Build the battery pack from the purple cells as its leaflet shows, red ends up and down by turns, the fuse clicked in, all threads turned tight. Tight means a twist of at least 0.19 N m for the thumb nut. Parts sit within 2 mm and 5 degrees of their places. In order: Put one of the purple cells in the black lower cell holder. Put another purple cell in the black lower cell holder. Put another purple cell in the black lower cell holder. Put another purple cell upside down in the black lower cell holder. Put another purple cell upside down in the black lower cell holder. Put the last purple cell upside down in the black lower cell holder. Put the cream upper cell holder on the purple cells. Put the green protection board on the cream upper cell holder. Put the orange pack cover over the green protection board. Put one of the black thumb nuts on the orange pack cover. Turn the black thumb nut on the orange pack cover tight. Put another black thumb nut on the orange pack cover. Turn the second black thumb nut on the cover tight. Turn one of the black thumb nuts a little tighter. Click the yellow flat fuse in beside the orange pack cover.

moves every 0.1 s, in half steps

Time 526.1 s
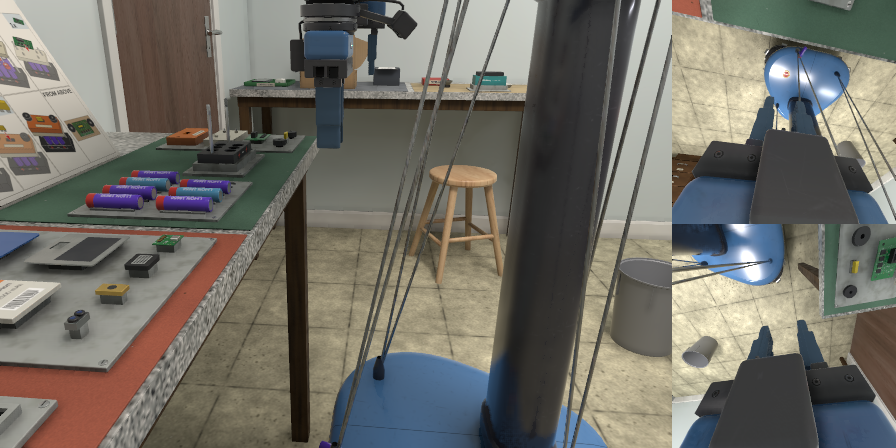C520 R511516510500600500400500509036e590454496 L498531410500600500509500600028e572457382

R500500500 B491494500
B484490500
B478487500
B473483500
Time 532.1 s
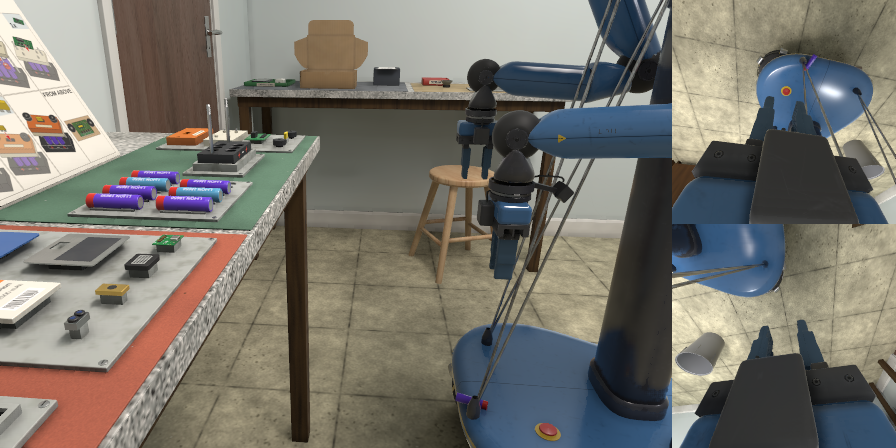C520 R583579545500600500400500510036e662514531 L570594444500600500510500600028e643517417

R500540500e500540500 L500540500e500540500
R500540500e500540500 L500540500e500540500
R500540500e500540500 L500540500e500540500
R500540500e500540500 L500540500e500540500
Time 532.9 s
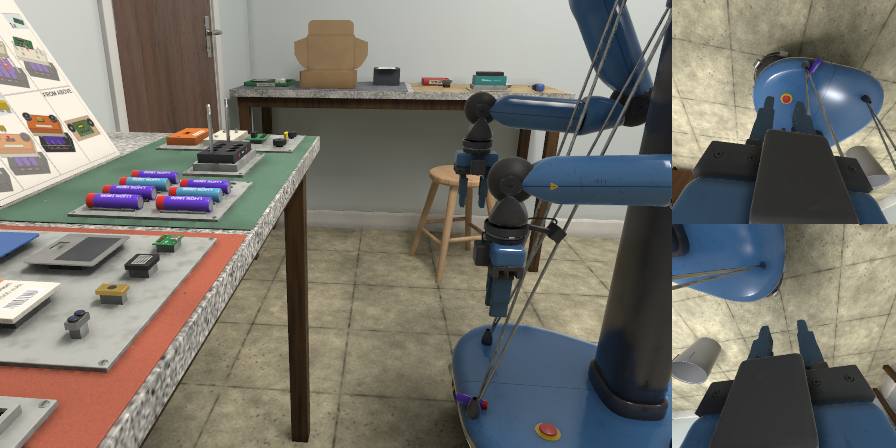C520 R583596545500600500400500510036e662532531 L570611444500600500510500600028e643535417

R500538500e502540500 L500538500e500540500
R502542500e500540500 L500542500e500540500
R500542500e500540500 L500542500e500540500
R500538500e500540500 L500538500e500540500
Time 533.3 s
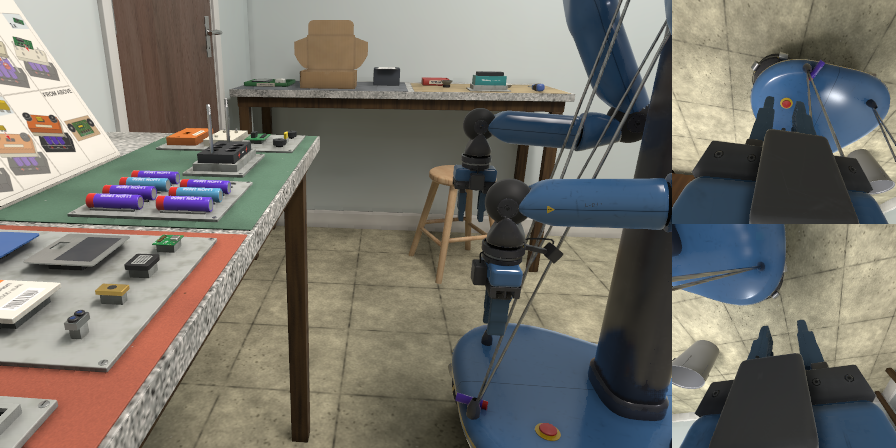C520 R583606545500600500400500510036e662541531 L570621444500600500510500600028e643544417

R500538500e500540500 L500538500e500540500
R500538500e500540500 L500538500e500540500
R500534500e500540500 L500534500e502540500
R500526500e500538500 L500526500e502538498
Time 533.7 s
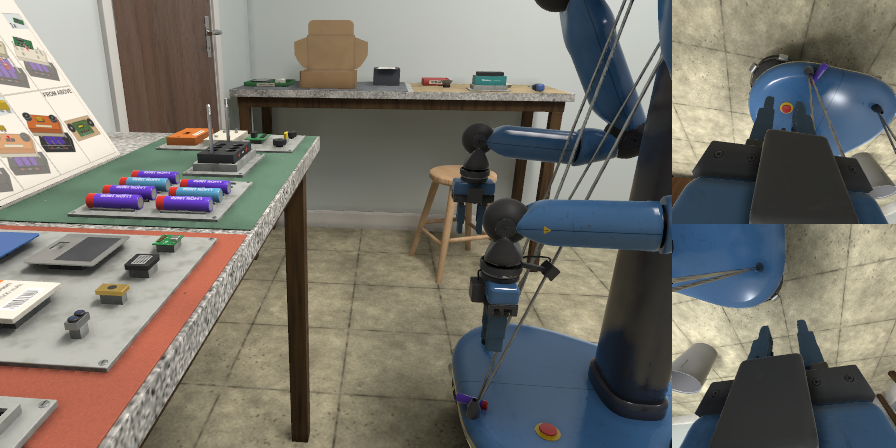C520 R584613545500600500400500510036e662550531 L570628444500600500510500600028e643553417

R500520500e500528500 L500520500e502528498
R500514500e500516500 L500514500e500516500
R500508500 L500508500
hold
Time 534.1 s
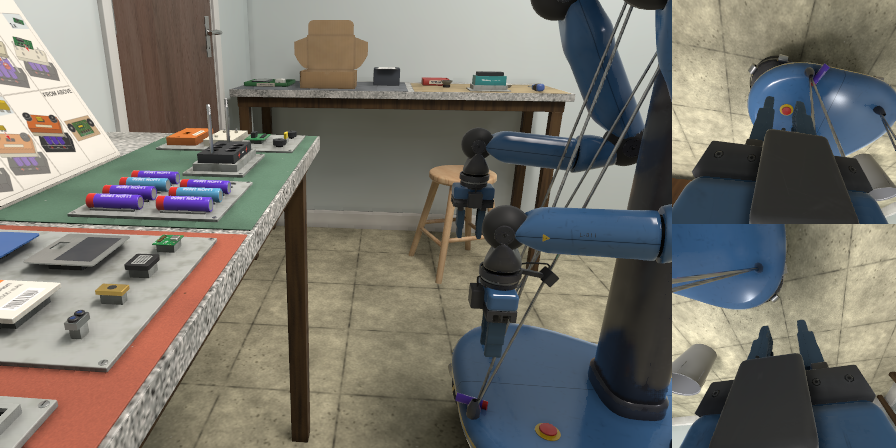C520 R583616545500600500400500510036e662554531 L570631444500600500510500600028e644557417

hold
hold
L498508508500548500500
L494516520500598498500
L487528534500614498500
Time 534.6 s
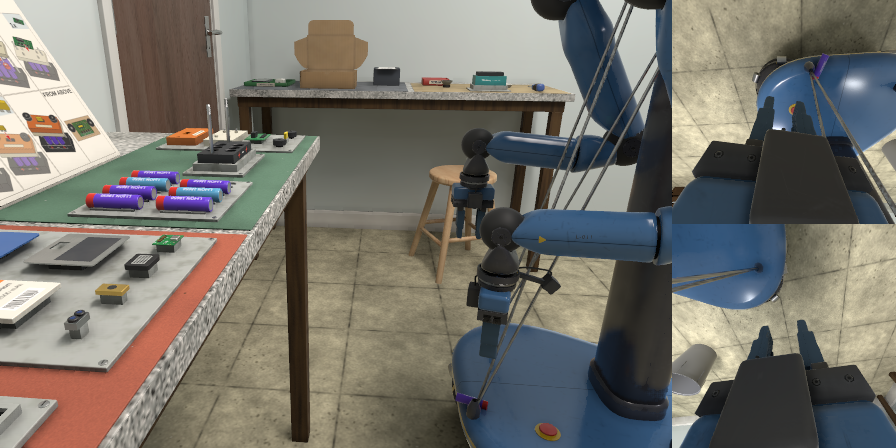C520 R584616545500600500400500510036e662554531 L570632446500600500535500594028e641557416

L483540546500614498500
L481546556500614498500
L479548562502614496500
L479550564502614496500
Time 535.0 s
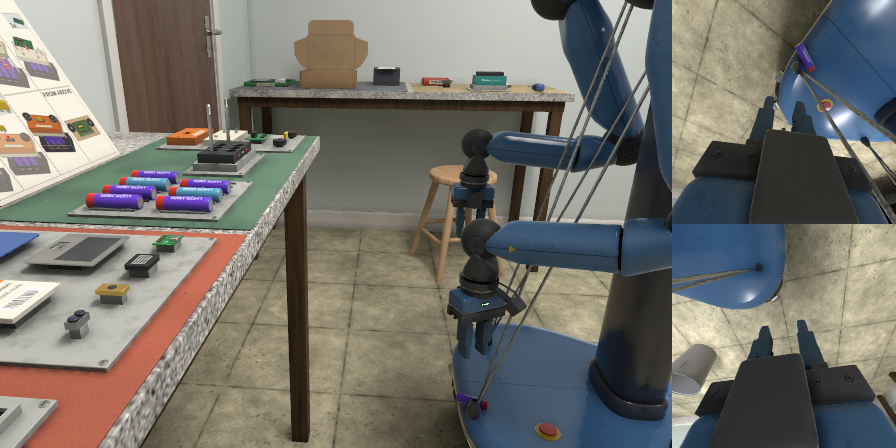C520 R583616545500600500400500510036e662554531 L565642458502600499597498523028e628562416

L479552562502614496500
L481552560504614494500
L485552554504612494500
L495554538504612496500
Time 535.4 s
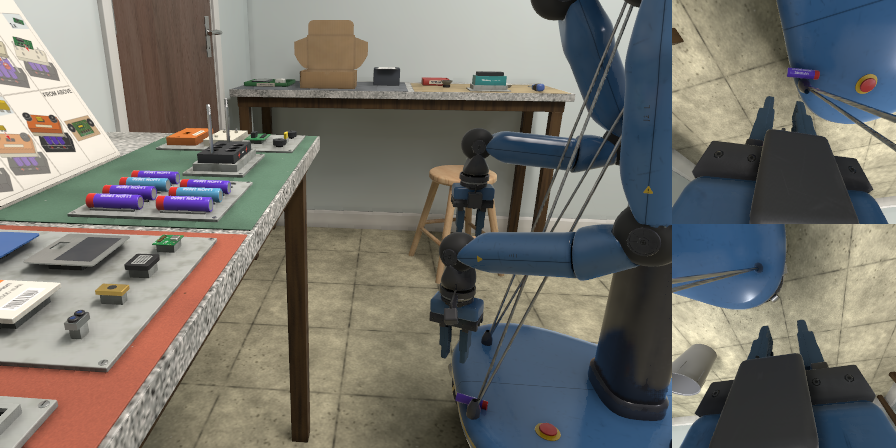C520 R583616545500600500400500510036e662554531 L561654471505600498580495440028e614566424

L506556522506614498500
L514554506506614496500
L518550496506614496500
L522546490506614498500
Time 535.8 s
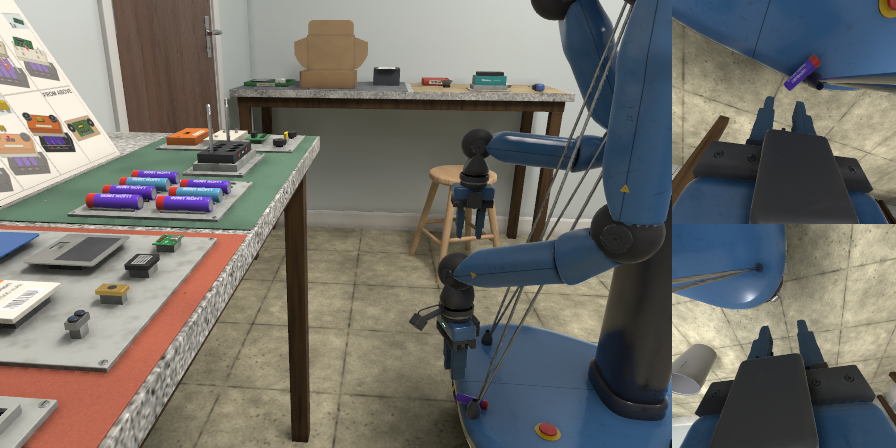C520 R583616545500600500400500510036e662554531 L563665474505600497516496401028e609566427

L522542490506606498500
L518534490504566498500
L512524492
hold
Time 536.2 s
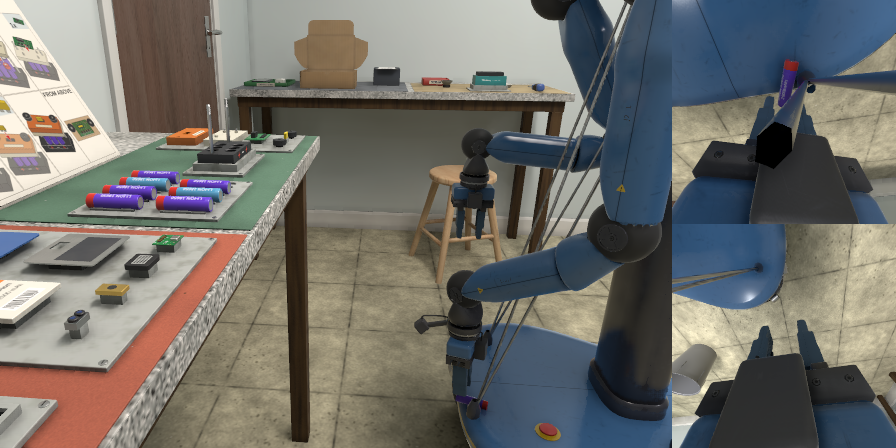C520 R583616545500600500400500510036e662554531 L568674472505600497455500411028e608566428

L502502498
hold
hold
L500500500
L500504500
